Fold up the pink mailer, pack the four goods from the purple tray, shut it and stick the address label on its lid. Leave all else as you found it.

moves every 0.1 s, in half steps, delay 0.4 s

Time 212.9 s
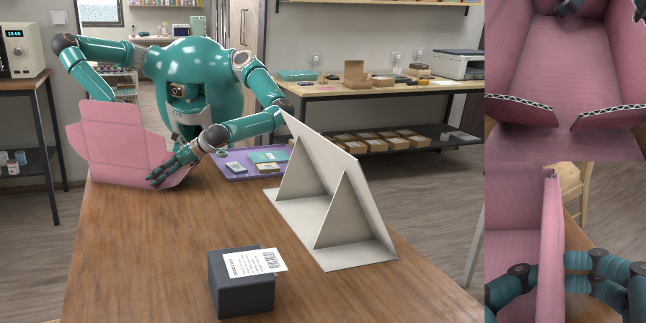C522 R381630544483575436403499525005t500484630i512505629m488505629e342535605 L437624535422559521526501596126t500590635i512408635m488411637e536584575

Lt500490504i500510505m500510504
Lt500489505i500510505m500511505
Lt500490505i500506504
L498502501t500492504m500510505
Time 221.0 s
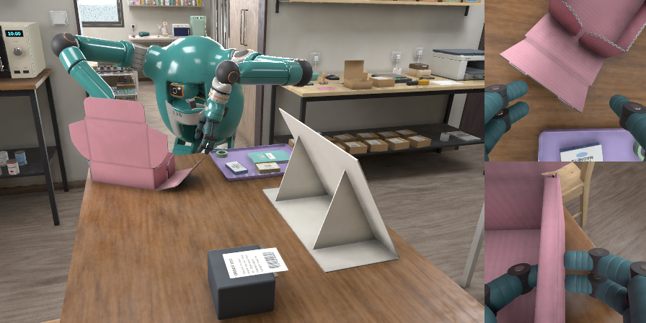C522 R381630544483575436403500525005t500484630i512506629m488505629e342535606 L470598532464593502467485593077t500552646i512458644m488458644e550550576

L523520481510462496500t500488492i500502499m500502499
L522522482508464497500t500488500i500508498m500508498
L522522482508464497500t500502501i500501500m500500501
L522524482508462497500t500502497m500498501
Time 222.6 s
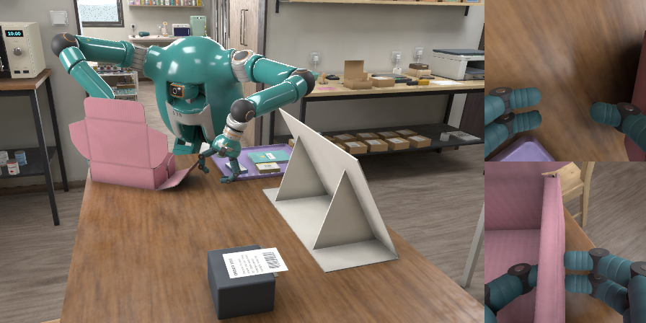C522 R381630544483575436403500525005t500484630i512506629m488505629e342535606 L480625524463593498410464525042t500530629i512471631m488472630e552560578

L429490525512502530500t500500501
L429486523505500511500
L436480518496500486500
L442480517488498465500t500501501
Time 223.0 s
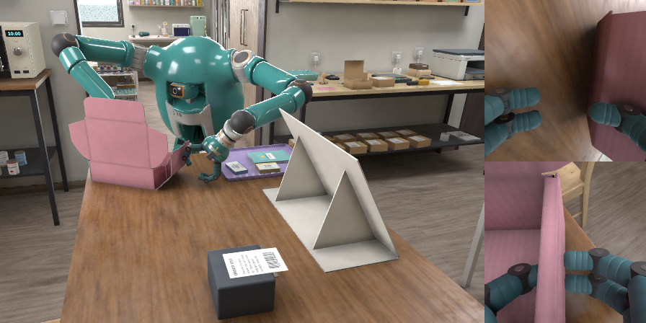C522 R381630544483575436403500525005t500484630i512506629m488505629e342535606 L461622531431572512431431520042t500530629i512471631m488471630e551570579

L451486509483496457500e454428463
L461496505482496455500
L468508501479494454500t500505504
L474512495473492456500t500505504
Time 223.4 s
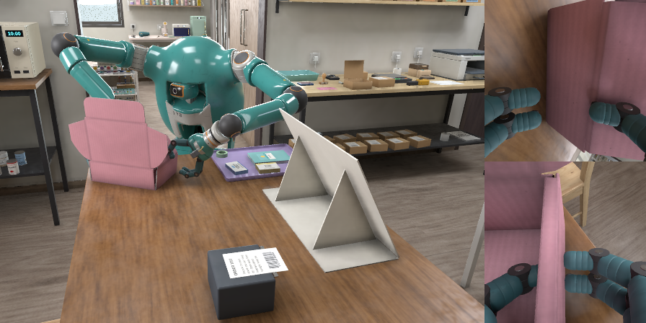C522 R381630544483575436403500525005t500484630i512506629m488505629e342535606 L448619536424563515440422517042t500530629i512471631m488471630e546573576

L481514488468492459500t500504503
L483516484463492464500
L485516483461492468500
L487514482463492471500
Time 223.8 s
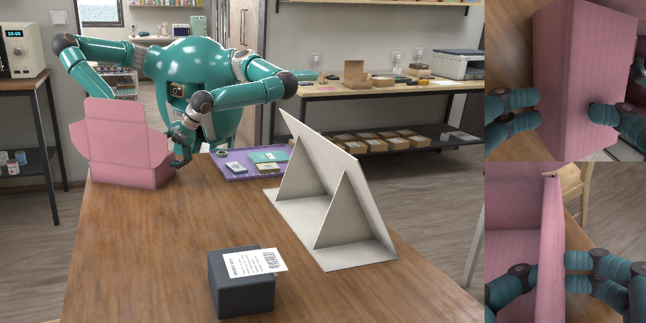C522 R381630544483575436403500525005t500484630i512506629m488505629e342535606 L439616538450586502416451524041t500529628i512471631m488471630e535559569

L492508486475496482500t500499500
Lt500501500i500501500
Lt500497499i500503499m500503499
hold
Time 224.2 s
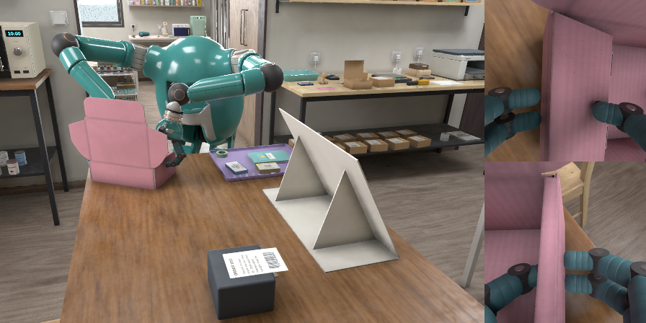C522 R381630544483575436403500525005t500484630i512506629m488505629e342535606 L436619535475594476405482527045t500533631i512471631m488471630e522553565

Lt500497499
L499508494493498500500
L501514490483498499500
L503518489480500498500t500497499i500503500m500504500
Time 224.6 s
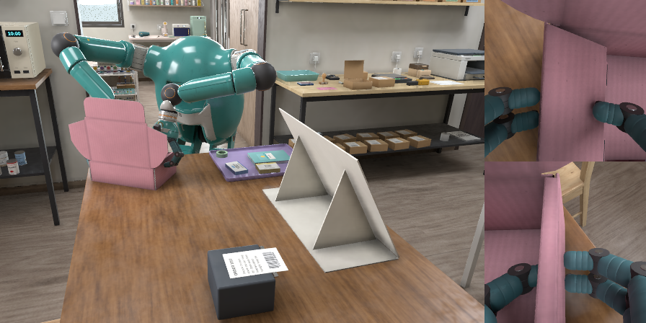C522 R381630544483575436403500525005t500484630i512506629m488505629e342535606 L435619533483592465404493527045t500533631i512471631m488471630e518552564

L503518489481500500500
L501518490483500499500i500503500
L501516490485500498500t500498500i500503500m500503500
L501512490488500500500t500498500e497504499
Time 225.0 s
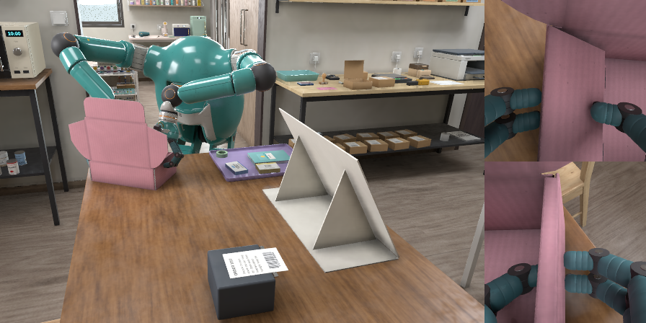C522 R381630544483575436403500525005t500484630i512506629m488505629e342535606 L435620533483590461404494527041t500531630i512473630m488472630e517552564

L501510490491500501500t500497500i500502500m500502500e500502500
L501510490491498501500t500497500i500502500m500502500e500504500
L502510492494498501500t500496500i500502500m500502500
L503508493496500500500i500502500m500502500
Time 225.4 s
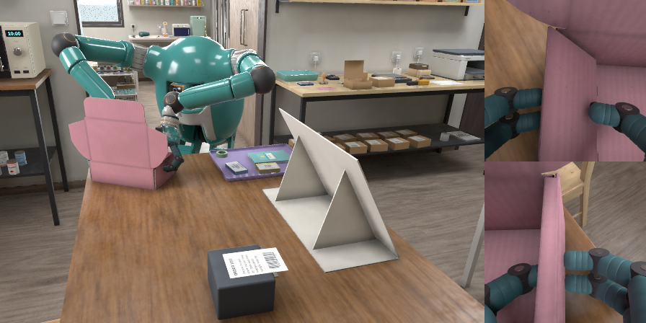C522 R381630544483575436403500525005t500484630i512506629m488505629e342535606 L436623531484584448404499527036t500529629i512475630m488475630e517555564

Lt500497500i500502500m500502500
L501504494498500501500t500497499i500502500m500502500
Lt500497499i500502500m500502500
L500504496t500496499i500502500m500502500
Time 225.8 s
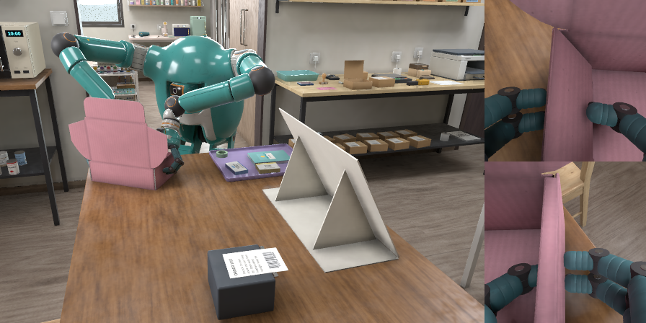C522 R381630544483575436403500525005t500484630i512506629m488505629e342535606 L436624529484580442404500527032t500527629i512478630m488478630e517556564

R499502498500500500500 Li500502500m500502500
Lt500496499i500502500m500502500
R500504496 Lt500496499i500502500m500503500
L500500500t500495499i500503500
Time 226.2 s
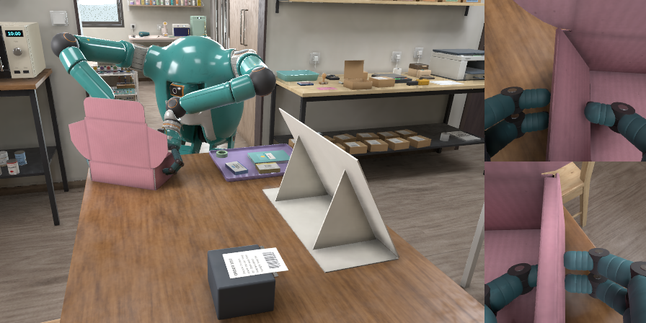C522 R381630544483575436403500525005t500484630i512506629m488505629e342535606 L436625529483579441404500527028t500525629i512480630m488480629e517556564

Lt500494498i500504499m500504499
Rt500512493m500493496 Lt500493498m500505499
R497516499494502506500t500516489i500489493m500489493 L503504501i500505498m500506498
R496532500490504511500t500517489 L504510500497500499500t500493497i500506498
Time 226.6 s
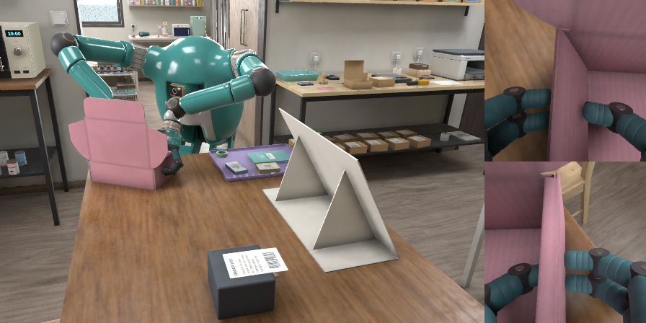C522 R381630544484576437403500524005t500484630i512506630m488505630e342535606 L436625529483579441404500527025t500524629i512482630m488482630e518556564

R496536500492504510500 L503512498496500500500t500492497m500506498
R496538500i500489493 L502512496496500500500t500491496i500506498m500506498
R494538501492504510500t500517489 L502512496t500491496m500507498
Lt500490496i500506498
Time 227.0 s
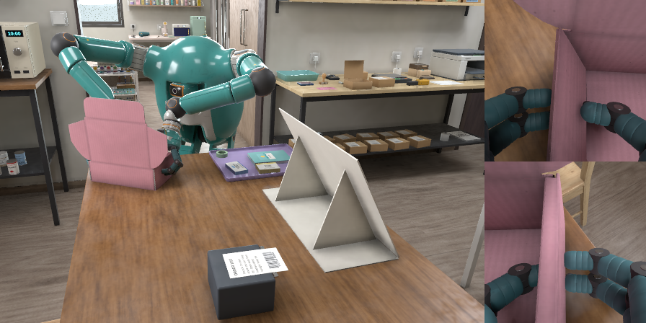C522 R381630543483575436403499525004t500484630i512506629m488505629e342535605 L436625529483579441404499527022t500522629i512483630m488483630e518556564

Li500507498m500507498
Lt500489495i500507497
Lt500489494i500507497m500508497
hold
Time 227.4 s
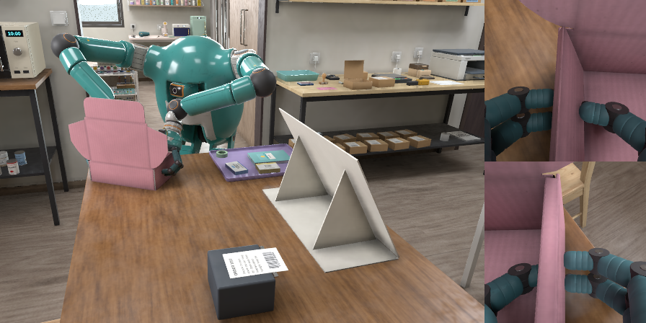C522 R381630543483574435403499524004t500484630i512506629m488505629e342536606 L437625528482576438404500527019t500521629i512485630m488485630e518557564

Lt500488494i500508497m500509497
hold
Lt500487493i500509497
Lt500487492m500509496
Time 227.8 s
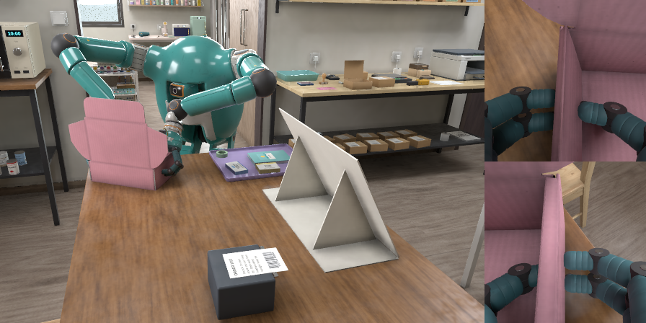C522 R381630543483574435403499524004t500484630i512506629m488505629e342536606 L437625528482576438404500527016t500519629i512486629m488486629e518557564

hold
Lt500486491i500509496m500510496
R494536501
R494530501 L499506498
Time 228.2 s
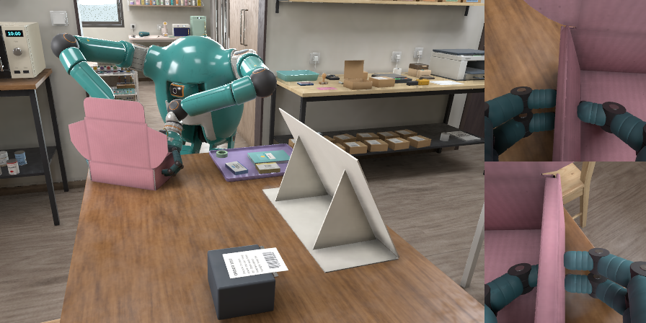C522 R381630543483574435403499524004t500484630i512506629m488505629e342536606 L437626528483576438404500527014t500518630i512487629m488487629e518557564

R492528503 Lt500485490i500510495m500511495
Lt500483489i500511495m500512495
hold
hold
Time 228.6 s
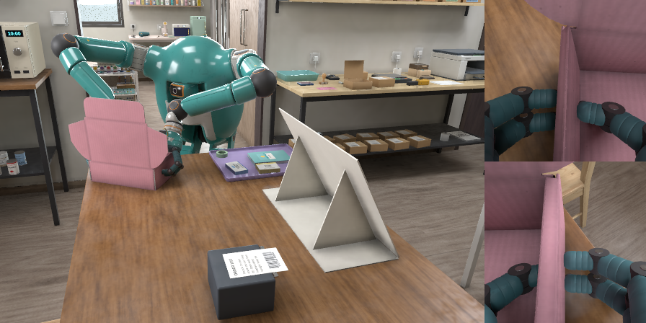C522 R381630543483574435403499524004t500484630i512506629m488505629e342536606 L437626528483576438404500527013t500518629i512487629m488487629e518557564

hold
hold
L497502499t500482487i500512494m500513494
L497500499i500513494
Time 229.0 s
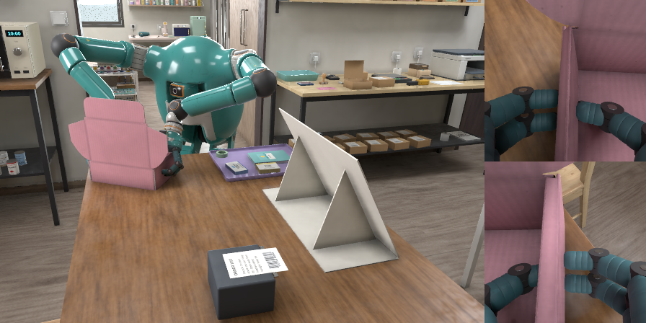C522 R381630543483574435403499524004t500484630i512505629m488505629e342536606 L438626528483577438404500527011t500517630i512488629m488488629e518557564

Lt500480486i500514494m500515493
Lt500482487m500514494
Lt500485489i500511496m500512495
Lt500483487i500512494m500513494
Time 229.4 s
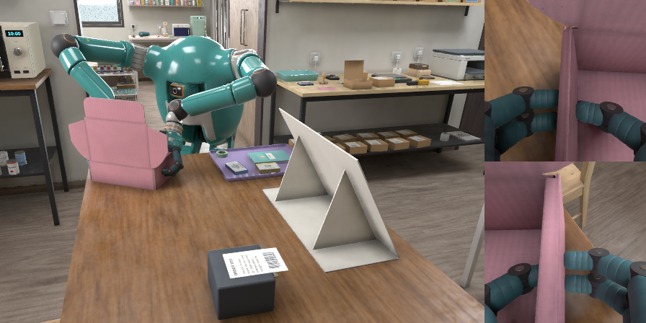C522 R381630543483574435403499524004t500484630i512505629m488505629e342536606 L438626528483577438404500527011t500516630i512488629m488488629e518557564

Lt500482485i500513493m500514492
Lt500481484i500514492m500515492
hold
Li500514493
hold
